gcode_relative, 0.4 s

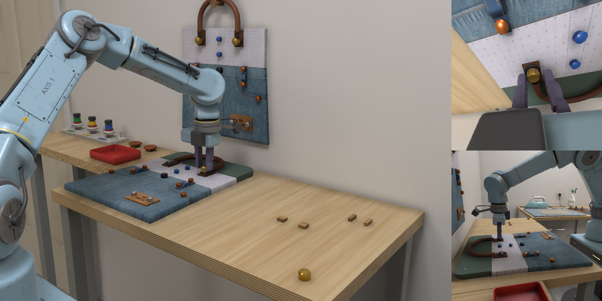R 647 79 44, 0 0 -100, 4 100 0, 26. Camera -172 -667 393, 74 62 -27, 64 -77 -1

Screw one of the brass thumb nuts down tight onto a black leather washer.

G91 G1 X4.3 Y-2.0 Z-0.2 A0.0 B0.0 C23.3 S25.5
